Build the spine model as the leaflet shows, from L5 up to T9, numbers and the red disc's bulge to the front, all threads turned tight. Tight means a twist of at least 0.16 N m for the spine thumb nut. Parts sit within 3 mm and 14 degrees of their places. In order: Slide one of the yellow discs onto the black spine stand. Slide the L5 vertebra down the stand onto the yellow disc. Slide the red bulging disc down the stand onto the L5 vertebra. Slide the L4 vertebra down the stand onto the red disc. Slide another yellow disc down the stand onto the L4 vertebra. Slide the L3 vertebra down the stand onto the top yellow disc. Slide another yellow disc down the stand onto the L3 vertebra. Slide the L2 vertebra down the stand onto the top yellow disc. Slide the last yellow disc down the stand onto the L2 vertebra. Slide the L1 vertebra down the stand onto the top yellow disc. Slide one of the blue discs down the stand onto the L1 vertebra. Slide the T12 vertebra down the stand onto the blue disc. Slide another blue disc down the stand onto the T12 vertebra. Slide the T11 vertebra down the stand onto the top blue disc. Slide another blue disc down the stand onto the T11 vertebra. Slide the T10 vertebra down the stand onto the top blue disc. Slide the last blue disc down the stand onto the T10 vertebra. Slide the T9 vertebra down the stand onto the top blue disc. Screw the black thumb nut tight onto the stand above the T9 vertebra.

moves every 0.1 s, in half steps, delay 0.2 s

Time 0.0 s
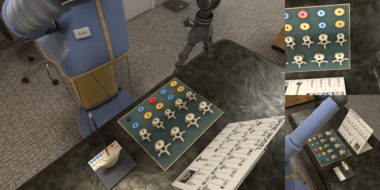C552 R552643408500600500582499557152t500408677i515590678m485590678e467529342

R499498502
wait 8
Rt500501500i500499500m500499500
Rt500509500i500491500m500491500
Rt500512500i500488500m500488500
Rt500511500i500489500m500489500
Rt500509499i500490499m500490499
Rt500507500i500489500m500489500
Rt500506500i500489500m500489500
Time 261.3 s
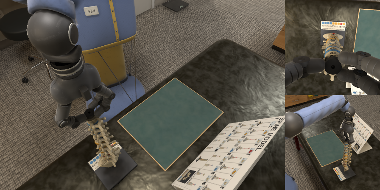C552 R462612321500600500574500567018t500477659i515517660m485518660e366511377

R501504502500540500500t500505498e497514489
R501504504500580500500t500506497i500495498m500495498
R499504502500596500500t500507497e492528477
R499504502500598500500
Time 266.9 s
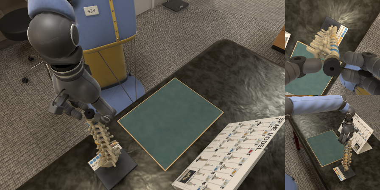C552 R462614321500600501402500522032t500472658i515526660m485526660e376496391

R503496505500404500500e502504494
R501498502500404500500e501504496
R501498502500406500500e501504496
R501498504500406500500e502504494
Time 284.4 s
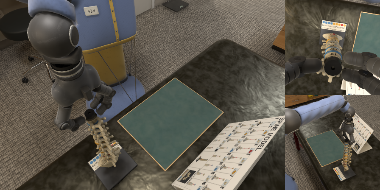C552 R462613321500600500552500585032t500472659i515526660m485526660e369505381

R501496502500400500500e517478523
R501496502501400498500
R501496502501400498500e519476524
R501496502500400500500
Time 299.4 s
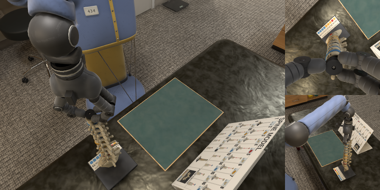C552 R461613322500600500598500480017t500479659i515517659m485518659e362522368

R504498501499592502500e504502499
R504498501498596499500
R502498501498596499500e496520484
R502498501500596500500
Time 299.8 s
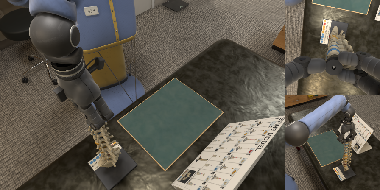C552 R462613322500600500563500422017t500479659i515517659m485518659e363522368

R502500501500574500500e503512490
R500500500500536500500
hold
hold
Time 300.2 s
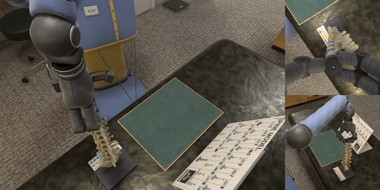C552 R462613322500600500508500400017t500479659i515517659m485519660e363523367

R499498502t500505497i500499500m500496498
Rt500502499m500498499
Rt500499500i500501500m500501500
Rt500498500i500502500m500502500
Rt500497500i500504500m500504500
Rt500496500i500505500m500505500
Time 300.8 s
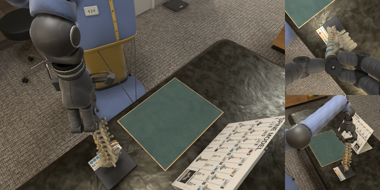C552 R462613322500600500507500400020t500477659i515518659m485520660e362523367

Rt500494500i500508500m500505500
Rt500496500i500506501m500504500
Rt500498500
hold
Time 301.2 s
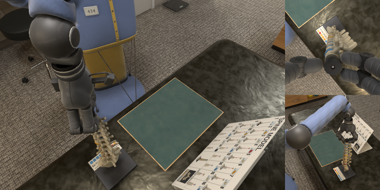C552 R462614321500600500507500400031t500472659i515525659m485525660e362523367

Rt500501500
hold
R501496502500494500500
R501496502500460500500e508484510
R501498502500424500500
R501496504500406500500e507480514
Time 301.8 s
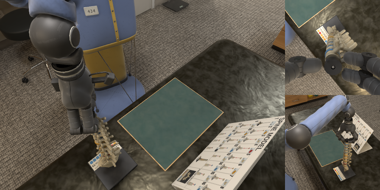C552 R462614321500600500513500401032t500472659i515526660m485526660e363522368

R499498504500404500500
R501496502500404500500e505482512
R501496502500404500500
R501496502500404500500e507482514
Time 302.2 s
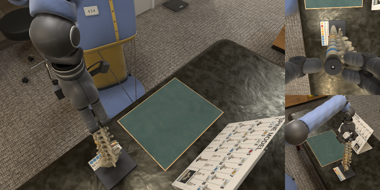C552 R462614322500600500573500432032t500472659i515526660m485526660e364517371

R501498502500406500500
R499496502500406500500e509482515
R501496504500404500500
R501498504500402500500e509482515
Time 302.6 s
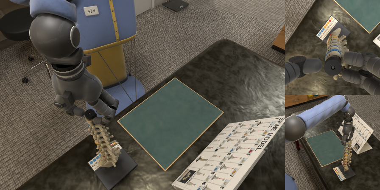C552 R462614321500600500600500498032t500472659i515526660m485526660e365512375

R499496502500426500500
R501496502500466500500
hold
R501498502
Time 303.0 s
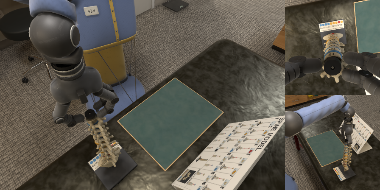C552 R462613321500600500584500555032t500472659i515526660m485526660e367509378

Rt500501500
Rt500509500i500491500m500491500
R501496502t500512500i500488500m500488500
Rt500511500m500488500
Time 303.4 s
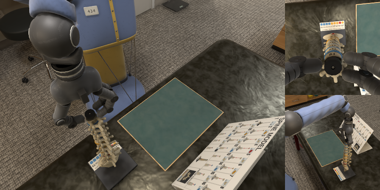C552 R462614321500600500583500555029t500474659i515525660m485525660e367509378

Rt500498499i500502500m500502500
Rt500501496i500501498m500501498
Rt500506494i500497496m500497496
Rt500509494i500494496m500494496
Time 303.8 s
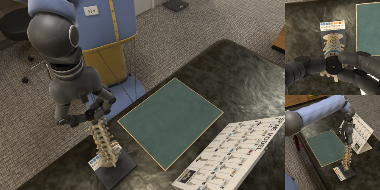C552 R461613321500600500583500555020t500478659i515519660m485520660e367509378

hold
Rt500511495i500492497m500492497
Ri500492498
hold
R503494505500500500500t500511495
R503494505500524500500
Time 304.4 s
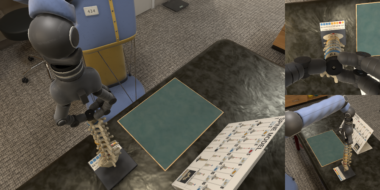C552 R461614321500600500583500555014t500480657i515517658m485517658e367509378

R503496505500562500500e497516487
R503496505500584500500
R503496505498592501500
R503496503498582501500e497520481
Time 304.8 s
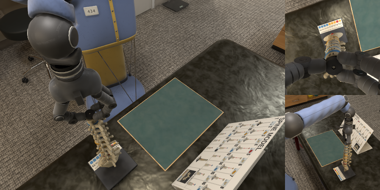C552 R461614321500600500598500521014t500480658i515516659m485517658e365512376

R503496503500562500500
R502498501500548500500t500513494m500487496e504500499
R501498498500544500500e510488511
R501496498500534500500
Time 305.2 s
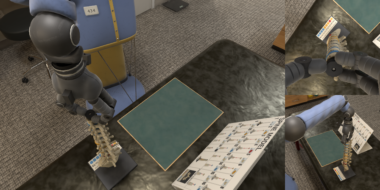C552 R462614322500600500596500473013t500481657i515512658m485521659e365514374

Ri500498499m500484494
hold
R498498499
hold
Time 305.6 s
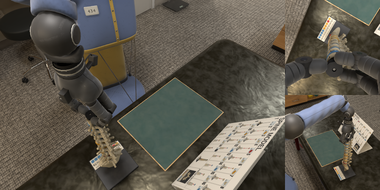C552 R462613322500600499592500460013t500481658i515512658m485521660e365512375

hold
Rt500511494m500485493
Rt500505497i500499499m500492497
Rt500499500i500501500m500499500
Rt500498500i500502500m500501500
Rt500497500i500503500m500502500
Rt500497500i500505500m500503500
Rt500491500i500515501m500508500
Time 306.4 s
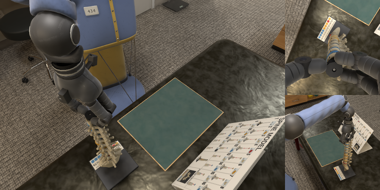C552 R462613322500600500592500460016t500479658i515512658m485523660e365512375

Rt500487500i500520501m500514502
Ri500522501m500510501
Ri500514501m500503500
Rt500498501i500503501
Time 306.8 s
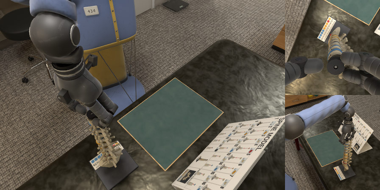C552 R462614321500600500591500459039t500469658i515528659m485533661e365512375

hold
Ri500496500m500499499
R501476502
R501444504e511476520
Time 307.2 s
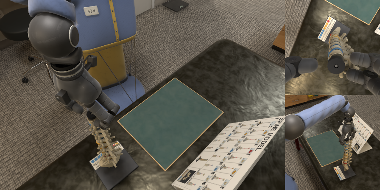C552 R462613321500600500591500459047t500465659i515535660m485534661e365512375

R492422514e505460536
R477416531e493444556
R460422547e471448561
R446430562e450462555
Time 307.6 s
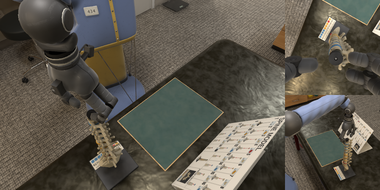C552 R460602323500600500591500459046t500466659i515534660m485533660e364504384

R444446562e443478543
R455456554e454486533
R474472536e474492520
R492486516
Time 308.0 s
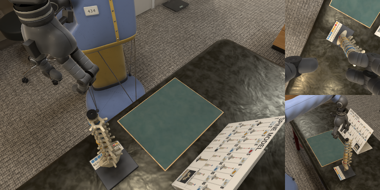C552 R449588335501600499591499459046t500466659i515534660m485533660e352497395

R501496504
hold
hold
hold
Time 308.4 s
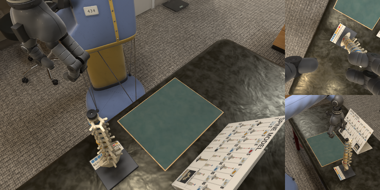C552 R447586338500600500591500459046t500466659i515534660m485533660e351496396

hold
R501496504
R501496504
hold
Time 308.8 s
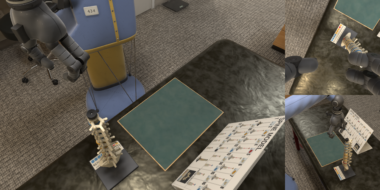C552 R447586338500600500591500459046t500466659i515534660m485533660e351496396

hold
hold
hold
hold
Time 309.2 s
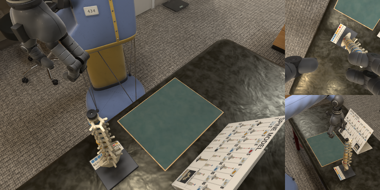C552 R446586338500600500591500459046t500466659i515534660m485533660e351496396

hold
hold
hold
hold
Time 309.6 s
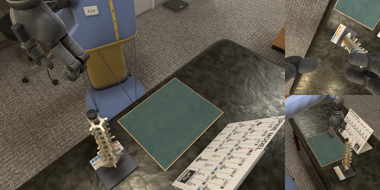C552 R447586338500600500591500459046t500466659i515534660m485533660e351496396

done
